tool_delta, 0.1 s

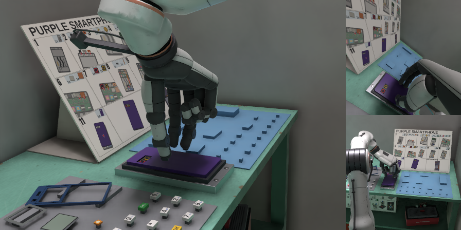R -14 278 709, -1 100 0, 44 0 90, 35, tips 22 38 177, 34 94 178, 9 94 178, -14 57 94, -31 55 85. Base. Camera 1098, -2 30 95, 100 5 0

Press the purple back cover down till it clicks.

R500500500500500500495t500507498i499496499m500497499r499501499l501500499 B500500500
